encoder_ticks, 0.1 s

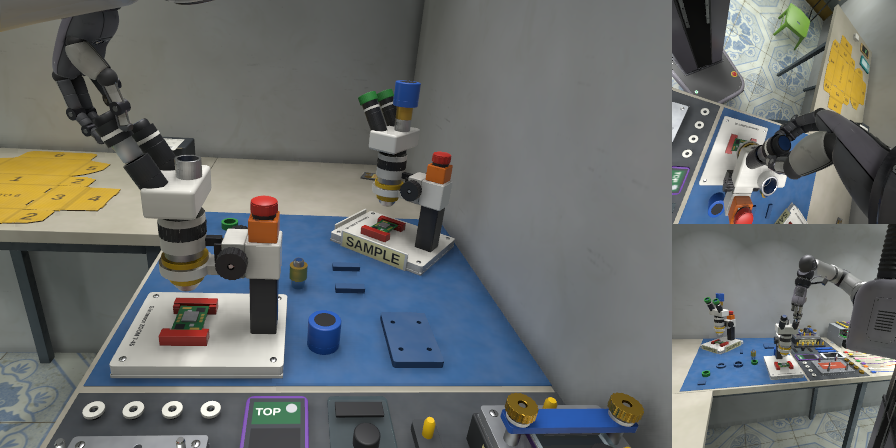R joints 120 64 83 134 -68 -82 -26, 333 -124 299, 15 -43 -89, -4 90 -44, 24, tips 12 22 104, 20 59 105, 5 58 105, -8 36 47. Torso joints 821. Base. Camera 63 -561 413, 79 46 -42, 53 -85 7
3414,2777,2990,3574,1271,1111,1751,24,12,22,104,20,59,105,5,58,105,-8,36,47,821,0,0,2048

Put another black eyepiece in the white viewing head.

3408,2783,2982,3575,1261,1116,1744,9,13,35,100,19,51,103,5,52,103,-8,36,47,821,0,0,2048
